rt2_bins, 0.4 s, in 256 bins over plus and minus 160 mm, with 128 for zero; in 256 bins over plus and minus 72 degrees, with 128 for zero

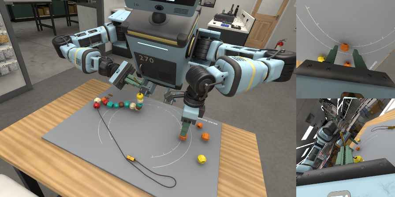R 454 72 161, 28 96 1, 74 -21 -64, 4. L 480 291 55, -1 1 -100, -99 -13 1, 48. Base. Camera 961 307 475, -78 -29 -56, -42 90 11

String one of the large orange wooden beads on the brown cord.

0 128 128 128 128 128 128 255 129 129 102 128 128 127 145 128 128 128
